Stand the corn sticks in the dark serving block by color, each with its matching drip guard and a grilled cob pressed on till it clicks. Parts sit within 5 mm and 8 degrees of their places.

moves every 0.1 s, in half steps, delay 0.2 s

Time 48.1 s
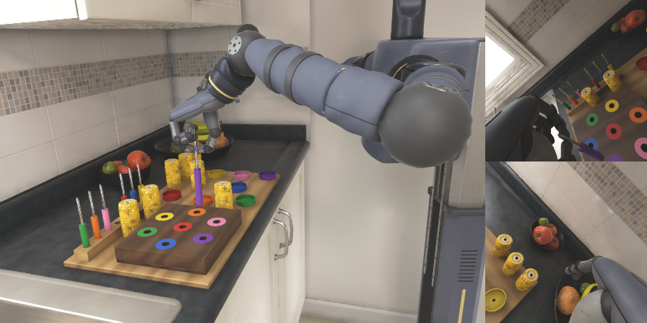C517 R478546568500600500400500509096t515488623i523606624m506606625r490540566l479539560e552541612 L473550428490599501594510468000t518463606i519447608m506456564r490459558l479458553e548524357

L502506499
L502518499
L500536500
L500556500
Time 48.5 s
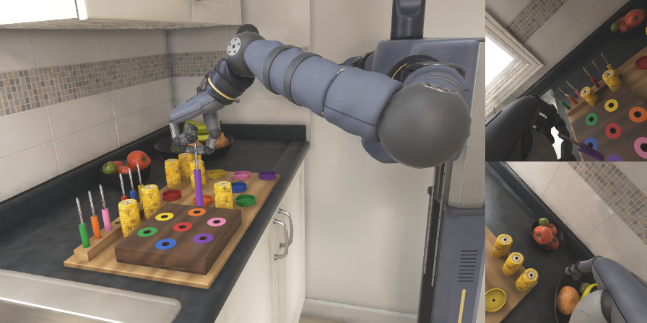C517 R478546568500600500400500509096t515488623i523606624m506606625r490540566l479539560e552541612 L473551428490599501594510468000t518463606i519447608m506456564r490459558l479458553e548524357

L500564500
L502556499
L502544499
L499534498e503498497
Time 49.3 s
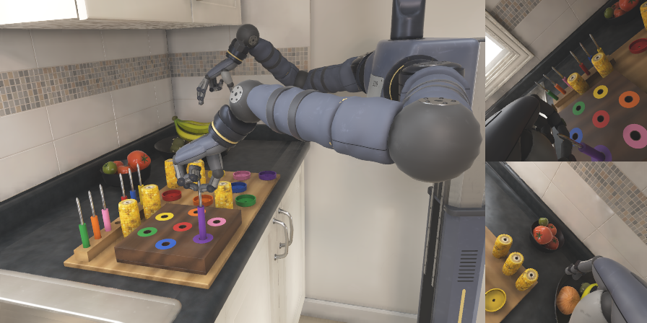C517 R478546568500600500400500509096t515488623i523606624m506606625r490540566l479539560e552541612 L473571428490599501594510468000t518463606i519447608m506456564r490459558l479458553e550529355

hold
hold
hold
L499510498
L499520496t501497499i500503498r500499499
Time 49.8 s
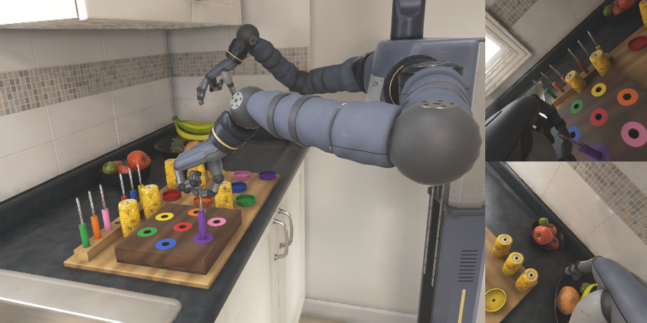C517 R478546568500600500400500509096t515488623i523606624m506606625r490540566l479539560e552541612 L473572428490599501594510468000t518463606i519447608m506456564r490459558l479458553e550529355

L499518498t500499500i500501500r500499500
L500510500t500501500i500499500r500501500
Lt500502500i500498500r500501500
L500498500t500504501i500497500
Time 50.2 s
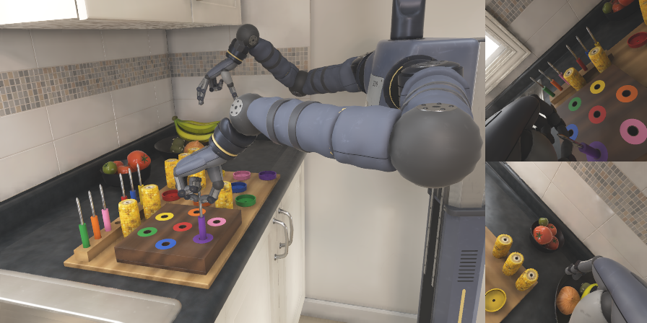C517 R478546567500600500400500509096t515488623i523606624m506606625r490540566l479539560e552541612 L472576427490599501594510468000t518464606i519446608m506456564r490458558l479458553e550530355

L500484500t500505501i500496500
L498466501t500504500i499493500m500501504r500500502l500501502
L493442504500502500500t500501499m500501507l501503503
L481428507500506500500m500501507r500501506l501502503
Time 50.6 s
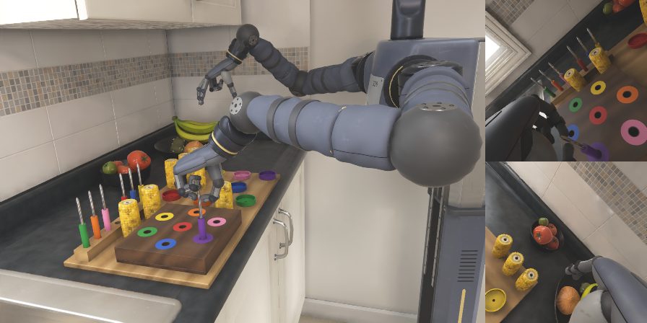C517 R478546567500600500400500509096t515488623i523606624m506606625r490540566l479539560e552541612 L472572427490599501594510468005t518469607i519441608m506456565r490459558l479459553e550529355

L451444518500516500500m500500506l500501502
L423470530500524500500r500500504l500500502
L407494537502528499500r500500502
L403508538502530499500r500500502l500500502e429502549
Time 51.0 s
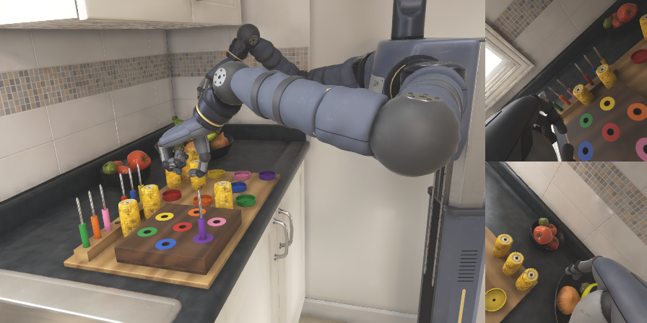C517 R478545567500600500400500509096t515488623i523606624m506606625r490540566l479539560e552541612 L465561430490599502591510460006t518468606i518438608m506457573r491460563l479461556e545527358

L404514536500534500500l500500502e429506558
L406514535500534500500e429510566
L406516535502532499500l500500501e430514576
L404514536502532501500e430512589
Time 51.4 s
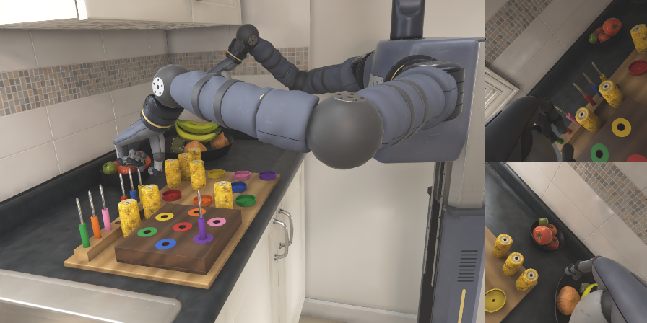C517 R478546567500600500400500509096t515488623i523606624m506606625r490540566l479539560e552541612 L444562439492600505579509439006t518468606i518437608m506457574r491460566l479461559e529528369

L410516534501526502500
L419514531501520502500m500500501
L440510523500514500500
L461506515498508501500
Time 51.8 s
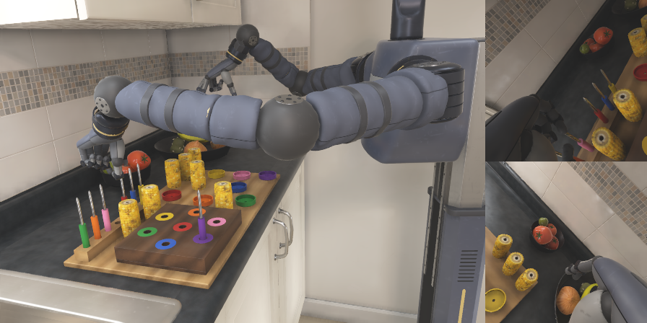C517 R478546568500600500400500509096t515488623i523606624m506606625r490540566l479539560e552541612 L421566447494599508562510423006t518468606i518437608m506457574r491460566l478461559e510530395

L479502506499504502500
hold
hold
hold
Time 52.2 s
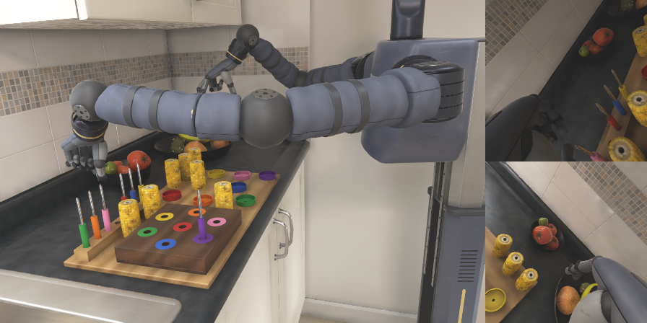C517 R478546568500600500400500509096t515488623i523606624m506606625r490540566l479539560e552541612 L416567450494599508559510420006t518468606i518437608m506457574r491460566l478461559e506530405

hold
hold
L502512501
L502526501
L500538500
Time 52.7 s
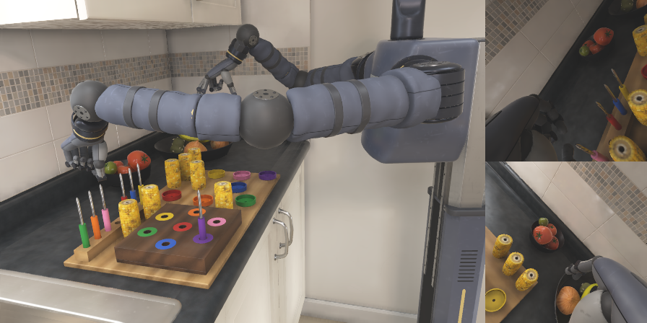C517 R478546568500600500400500509096t515488623i523606624m506606625r490540566l479539560e552541612 L416567450494599508559510420006t518468606i518437608m506457574r491460566l478461559e506530405

L500542500
L500538500
L500526500
L502514501
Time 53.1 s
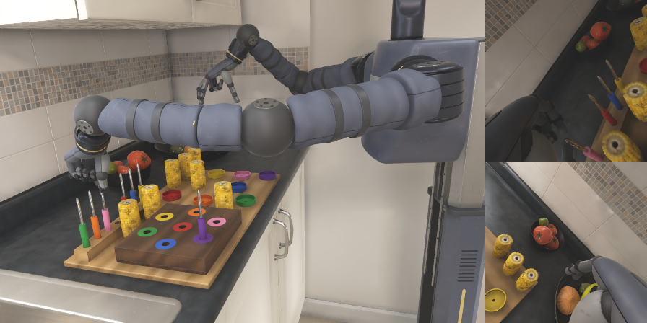C517 R478546567500600500400500509096t515488623i523606624m506606625r490540566l479539560e552541612 L416575450494599508559510420006t518468606i518437608m506457574r491460566l478461559e507535404

L502504499
L499500498
Lt500496500i500504500
Lt500495500i501505500
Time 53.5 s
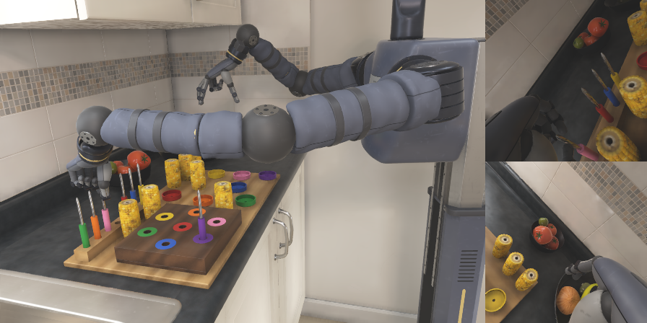C517 R478546568500600500400500509096t515488623i523606624m506606625r490540566l479539560e552541612 L416578450494599508559510420006t518468606i518437608m506457574r491460566l478461559e507536404

Li501505500
Li501505500
Li500505500
Lt500499500i500505499
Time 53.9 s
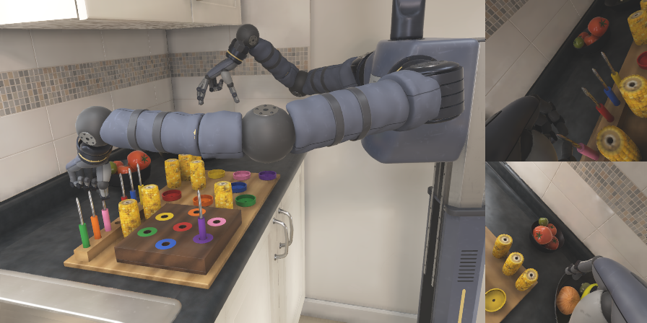C517 R478546568500600500400500509096t515488623i523606624m506606625r490540566l479539560e552541612 L416578450494599508559510420000t518464606i519442608m506457574r491460566l478461559e507536405

Lt500502500i500501499
Lt500499498i500502498m500500498r499500498l501500499
L500498500t500498498m500500497r500500497l501500497
L500484500t501496498i501504498m500500497r500500497
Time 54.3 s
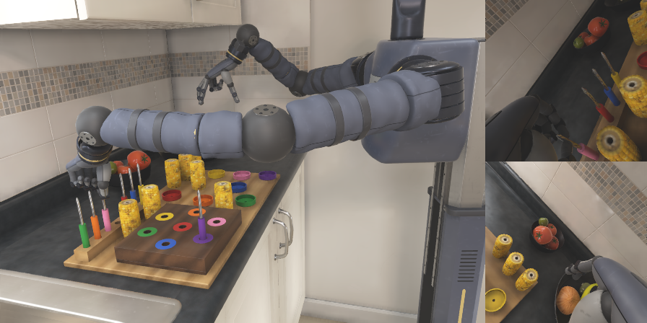C517 R478546568500600500400500509096t515488623i523606624m506606625r490540566l479539560e552541612 L416578450494599508559510420000t518465606i519445608m506457574r491460566l478461559e507536405

L500466500m500500497r500500497l501500497
L502448499m500500497r500500497l500500498
L502434501t500497499i500503499m500500497r500500497l500500498e498462499
L508418500500496500500m500500497r500500497l500499498e499452490
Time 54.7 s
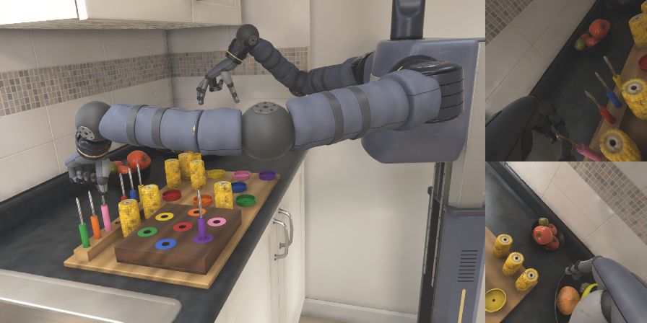C517 R478546568500600500400500509096t515488623i523606624m506606625r490540566l479539560e552541612 L416575450494599508559510420000t518464605i519447607m507457571r490460562l479461556e507534405

Re500500500 L518410499500492500500m500500497r500499498
L541430497500488500500e523472443
L563458495499484498500m500499498r499499499l500499499e536482421
L577472495500478500500e548484412
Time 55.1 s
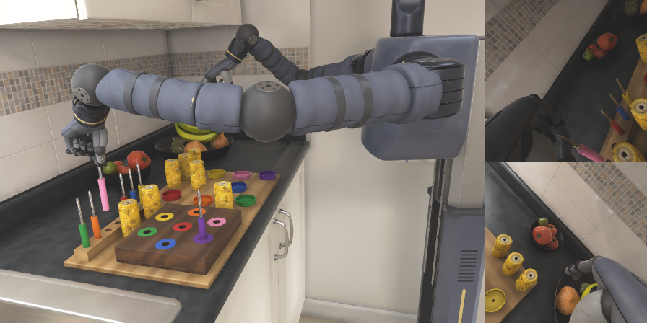C517 R478546568500600500400500509096t515488623i523606624m506606625r490540566l479539560e552542612 L419556450493599508562510422000t518464605i519447608m507457567r491460559l479460553e509525398

L592488495500474500500
L603496498500470500500m500500499r500499499
L608498498500468500500
L610498498500468500500
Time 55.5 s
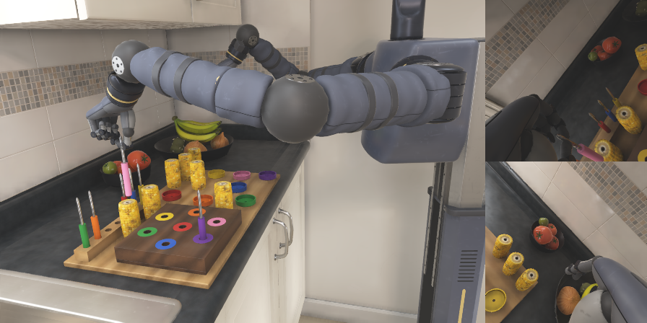C517 R478546567500600500400500509096t515488623i523606624m506606625r490540566l479539560e552542612 L434551448492600506573510433000t518464605i519447608m507456565r490459558l478459553e517523383

L609498496499468498500
L605498497499470498500e542488463
L599498497498474499500e535484471
L587498498498480499500
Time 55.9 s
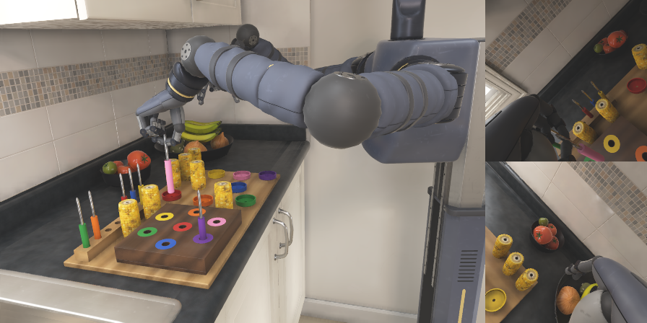C517 R478546568500600500400500509096t515488623i523606624m506606625r490540566l479539560e552541612 L461550447489599503589511455000t518464605i519447608m507456565r490458558l478459552e532520367

L565500500499488498500
L539500499499494498500
L516500499
hold
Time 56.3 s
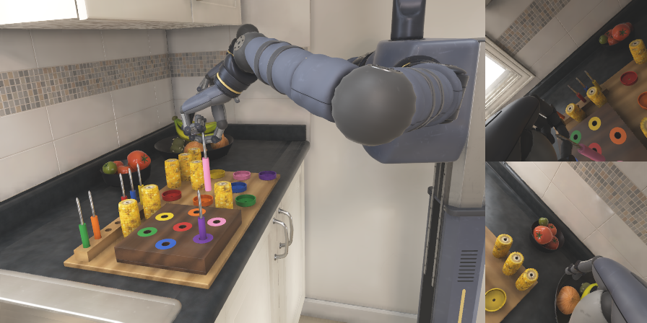C517 R478546568500600500400500509096t515488623i523606624m506606625r490540566l479539560e552542612 L477550446489599501594511468000t518464605i519447608m507456565r490458558l478459552e537519364

L500500500499500498500
hold
L501504502
L501518502
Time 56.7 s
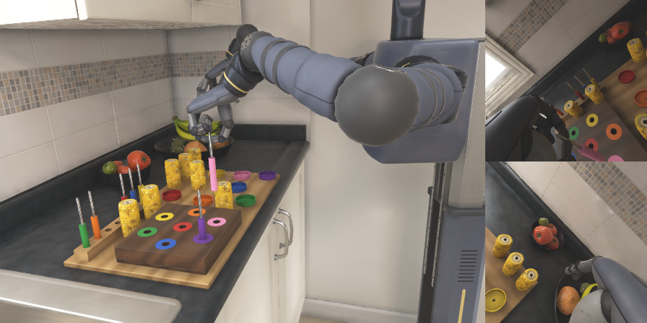C517 R478546568500600500400500509096t515488623i523606624m506606625r490540566l479539560e552542611 L479550446490599500594510468000t518464605i519447608m507456565r490458558l478459552e537519364

L500536500
L498556501
L498562501
L500556500
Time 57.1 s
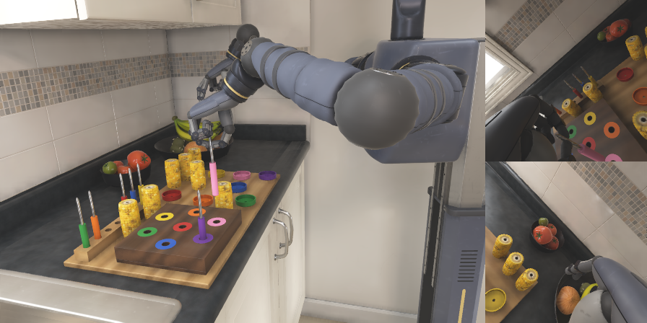C517 R478546568500600500400500509096t515488623i523606624m506606625r490540566l479539560e552542612 L478556446490599500594510468000t518464605i519447608m507456565r490458558l478459552e537522363

L502544499
L502534499
L502528499
L500524500
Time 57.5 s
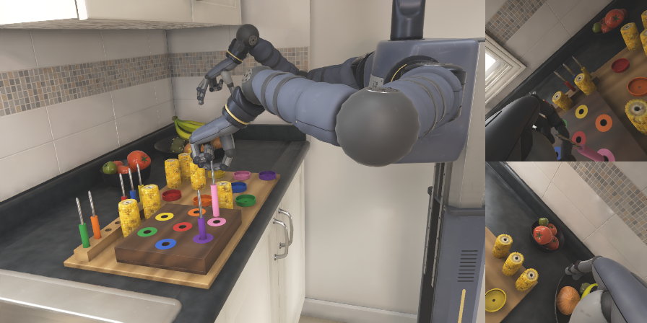C517 R478546567500600500400500509096t515488623i523606624m506606625r490540566l479539560e552542612 L478567446490599500594510468000t518464605i519447608m507456565r490458558l478459552e537526363

L500518500e501502498
L500510500e500498500
Le500500500
hold
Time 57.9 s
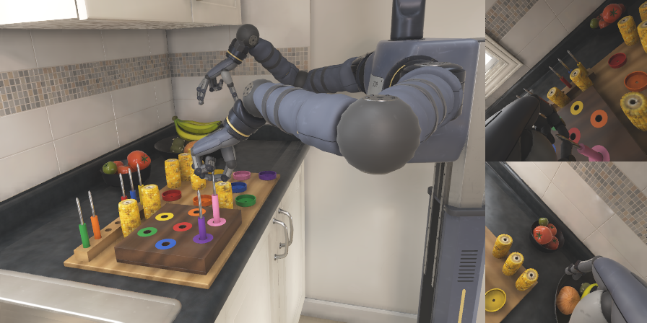C517 R478546568500600500400500509096t515488623i523606624m506606625r490540566l479539560e552541612 L478572446490599500594510468000t518464605i519447608m507456565r490458558l478459552e537527363

L500498500
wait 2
L501508498
L501518498
L501518498t500499500i500501500
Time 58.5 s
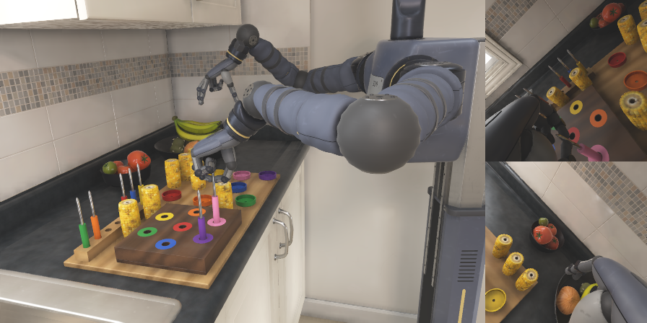C517 R478546568500600500400500509096t515488623i523606624m506606625r490540566l479539560e552541612 L478573446490599500594510468000t518464605i519447608m507456565r490458558l478459552e537527363

L500512500t500501500i500499500
Lt500502500i500498500
L500500500t500503500i500497500
L500486500t500504500i499496500
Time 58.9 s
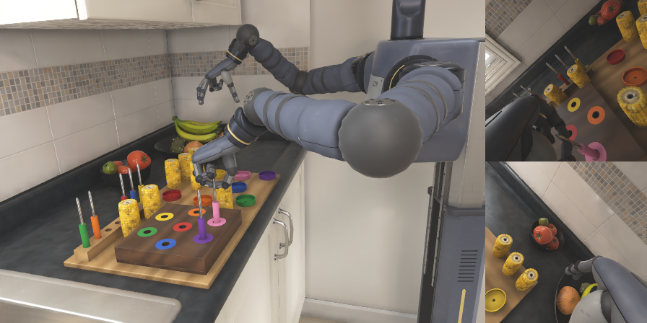C517 R478546567500600500400500509096t515488623i523606624m506606625r490540566l479539560e552541612 L479576446490599501594510468000t517465606i519446608m507456565r490458558l478459552e538529363

L500470500i499493500m500501504r500500502l500501502
L494446502500502500500m500500506r500500504l501502503
L486428508500506500500m500500506r500501503l501501505e491468507
L459438524500514500500t500500501m500500505r500500502
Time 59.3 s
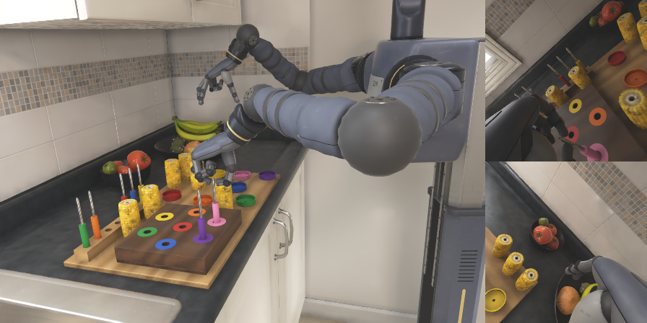C517 R478546568500600500400500509096t515488623i523606624m506606625r490540566l479539560e552541612 L478573446490599500594510468005t517468606i518441608m507456565r490458558l478459553e538528363

L430464539502522499500m500500504r500500502l500500504
L414490547502528499500r500500502l500500502
L410508549502530499500r500500502
L408514549502532499500r500500502l500500501
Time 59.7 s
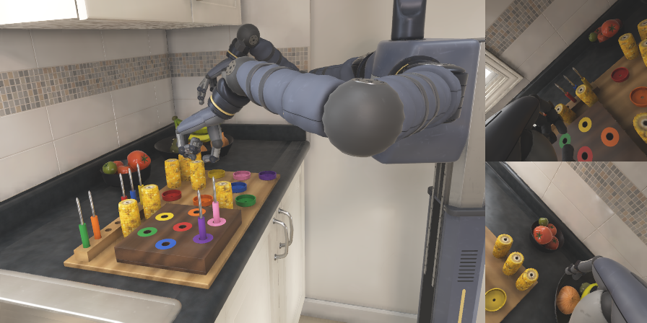C517 R478545568500600500400500509096t515488623i523606624m506606625r490540566l479539560e552542611 L467560452490600502589510456007t517469607i518437608m507456573r490459562l479461558e529523370

L410516549502534499500r500500502e445508563
L410516550502534501500e446510572
L410516550502532501500r500501501
L412516548500528500500r500501501
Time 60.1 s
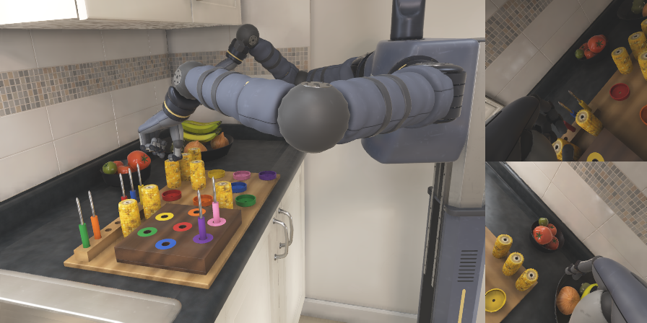C517 R478545567500600500400500509096t515488623i523606624m506606625r490540566l479539560e552541612 L450563462493600505578509438007t517469607i518437608m507456574r490459565l478461560e519524380

L417516544500524500500
L437512535501516502500
L460510522501508502500
L480504510
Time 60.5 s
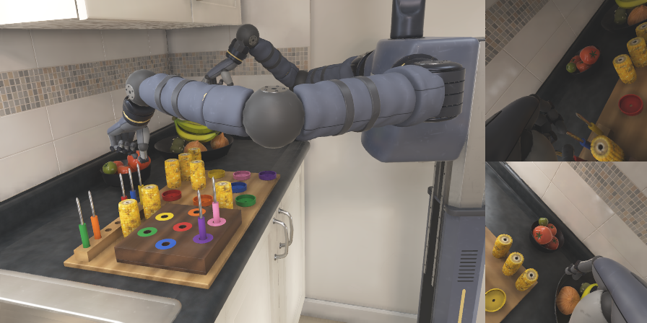C517 R478546568500600500400500509096t515488623i523606624m506606625r490540566l479539560e552541612 L429566474495600508561509421007t517469607i518437608m507456574r490460566l478461560e507529404

hold
hold
L499502498
hold
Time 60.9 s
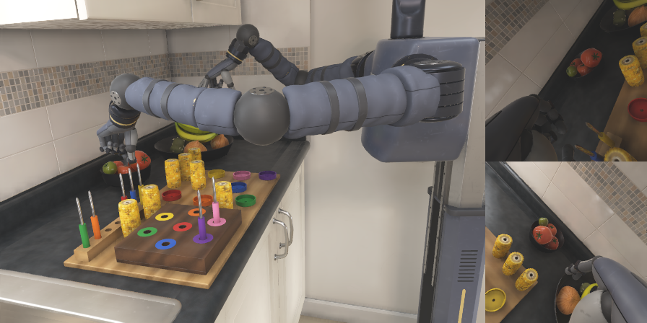C517 R478546568500600500400500509096t515488623i523606624m506606625r490540566l479539560e552541612 L425567476494600508559510420007t517469607i518437608m507456574r490460566l478461560e505529408

L498510501500502500500
L498522501
L500536500
L500542500
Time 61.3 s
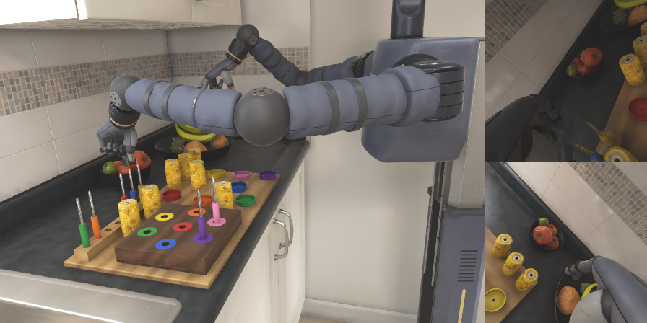C517 R478546568500600500400500509096t515488623i523606624m506606625r490540566l479539560e552541612 L425568476494600508559510420007t517469607i518437608m507456574r490460566l478461560e505531408

L499538498
L500530500
L500516500
L502506499e499498498
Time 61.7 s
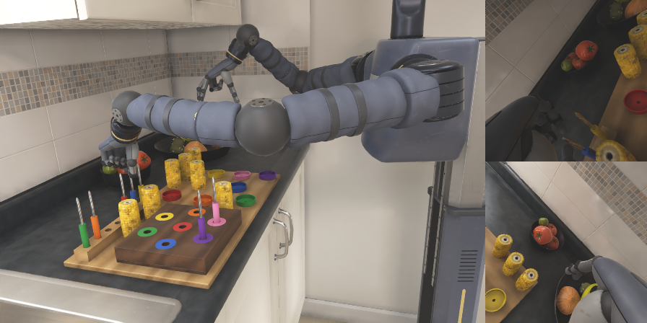C517 R478546568500600500400500509096t515488623i523606624m506606625r490540566l479539560e552541612 L424577476494600508559510420007t517469607i518437608m507456574r490460566l478461560e506535408

Le501492496
L500498500t500497500i500503500
Lt500495500i500505500
Li501505500
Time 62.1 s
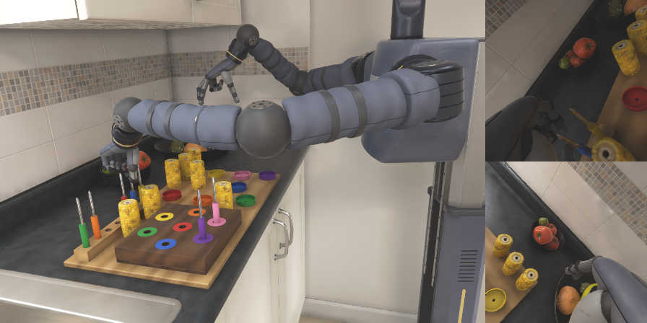C517 R478546568500600500400500509096t515488623i523606624m506606625r490540566l479539560e552541612 L425578476494600508559510420007t517469607i518437608m507456574r490460566l478461560e506534408

Li501505500
Li501505500
Lt500499500i500505500
Lt500498499i500505499
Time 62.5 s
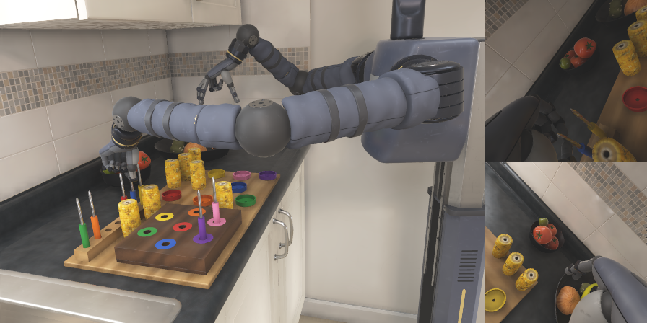C517 R478546568500600500400500509096t515488623i523606624m506606625r490540566l479539560e552541612 L424578476494600508559510420000t517464607i519443608m507456574r490460566l478461560e506534408

Lt500500498i500502498
Lt501498498i501502498m500500497r500500497l501500497
L500488500
L500474500t501496499i501503499m500500497r500500497
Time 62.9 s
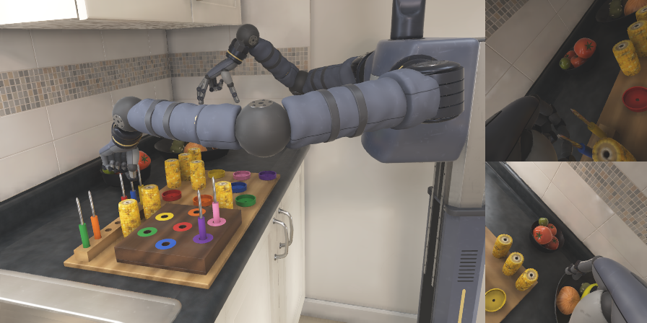C517 R478546568500600500400500509096t515488623i523606624m506606625r490540566l479539560e552541612 L424578476494600508559510420000t517464606i519447608m507456574r490460566l478461560e506534408

L500456500t500496499m500500497r500500497l500500498
L502442499i500504499m500500497l500500498
L506428492500496500500i500504498m500500497r500500497l500500498
L512420482500492500500m500500497l500499498
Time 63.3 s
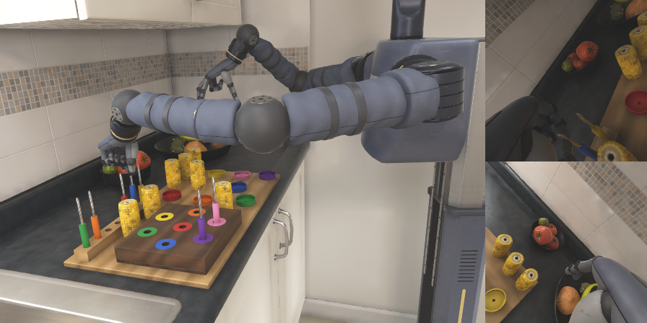C517 R478546568500600500400500509096t515488623i523606624m506606625r490540566l479539560e552541612 L424571476494600508559510420000t518463606i520447608m507456569r490460562l479461556e505530408

L523432458498484501500m500500497r500499498l500499498e520458446
L537452433498478501500
L547472418500472500500
L550486413500468500500m500499499r500499499l500499499
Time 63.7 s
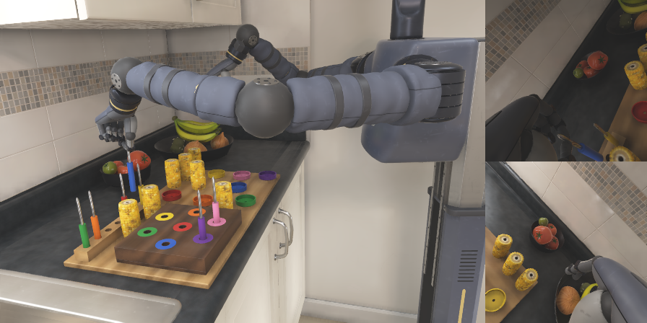C517 R478546568500600500400500509096t515488623i523606624m506606625r490540566l479539560e552541612 L428556469493600507566510425000t517463606i519447608m507456566r490460559l478460554e509522397

L548492413500468500500
L549494415500468500500
L549492415498468501500e559490431
L549490415498470499500e563488436
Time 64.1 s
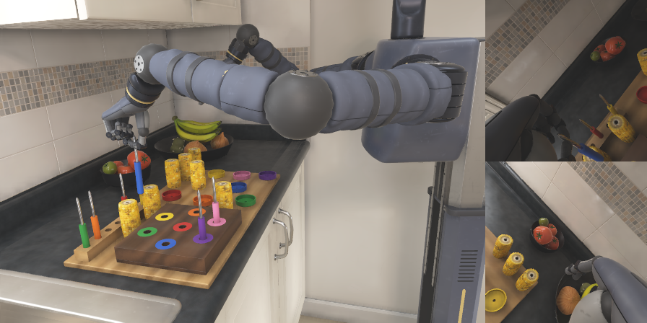C517 R478546567500600500400500509096t515488623i523606624m506606625r490540566l479539560e552541612 L439553450491599505582510443000t517463606i519447608m507455564r490459558l478459553e522521377

L547492418498474499500
L543492425499478498500
L534494443499484498500
L522496460498492501500
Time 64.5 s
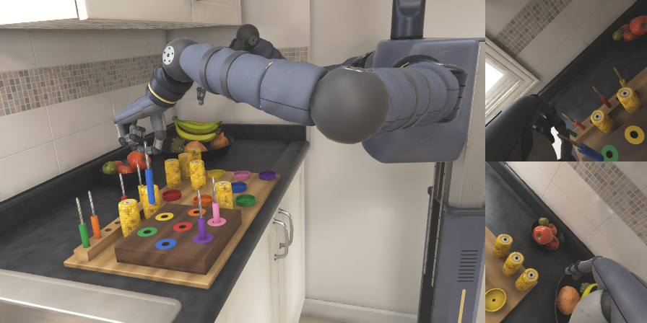C517 R478546568500600500400500509096t515488623i523606624m506606625r490540566l479539560e552541612 L448551434489599502591510460000t517463606i519447608m507455564r490458558l478459553e532520367

L509498481
hold
L501500502499500498500
hold
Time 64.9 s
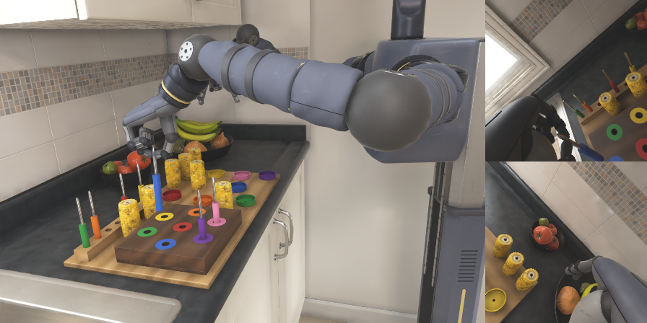C517 R478546567500600500400500509096t515488623i523606624m506606625r490540566l479539560e552541612 L454550424489599501594510467000t517463606i519447608m507455564r490458558l478459553e539520362

L500500500
L502510499
L502526501
L502546501
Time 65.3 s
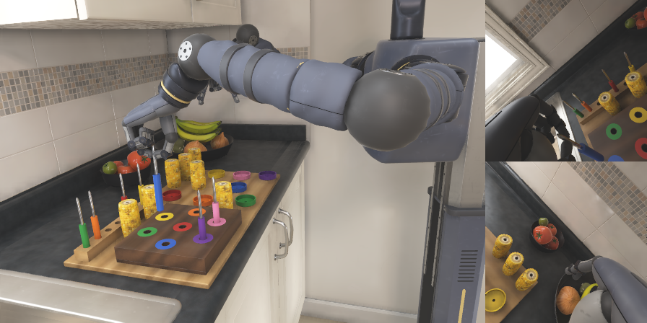C517 R478546568500600500400500509096t515488623i523606624m506606625r490540566l479539560e552541612 L453551424490599501594510468000t517463606i519447608m507455564r490458558l478459553e539521362

L502560501
L502560501
L502550499
L501538498
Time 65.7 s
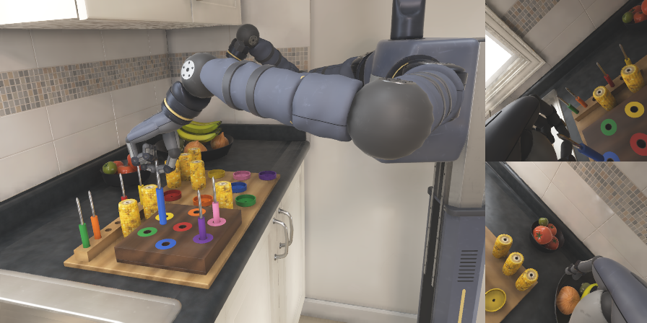C517 R478546568500600500400500509096t515488623i523606624m506606625r490540566l479539560e552541612 L454560425490599500594510467000t517463606i519447608m507455564r490458558l478459553e540523361

L502528499e504500499
L502524499
L500520500
L500514500
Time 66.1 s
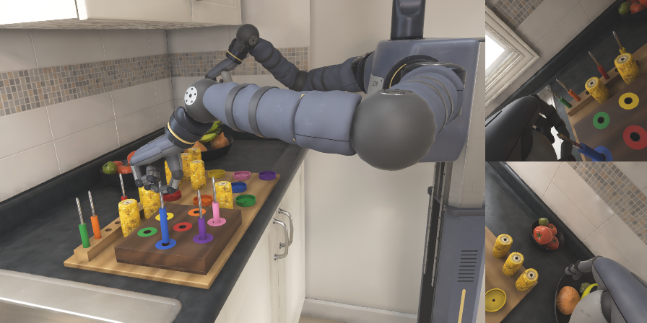C517 R478546568500600500400500509096t515488623i523606624m506606625r490540566l479539560e552541612 L454569424490600500594510468000t517463606i519447608m507455564r490458558l478459553e541525361

L500506500
hold
hold
L499510498
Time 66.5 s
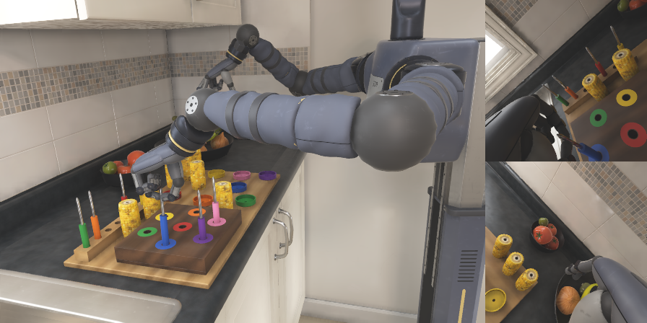C517 R478546568500600500400500509096t515488623i523606624m506606625r490540566l479539560e552541611 L454572424490599500594510467000t517463606i519447608m507455564r490458558l478459553e541526361

L499520496r500499499
L499518496t500499500i500501500r500499500
L499508498t500501500i500499500r500501500
L500502500t500502500i500498500r500501500
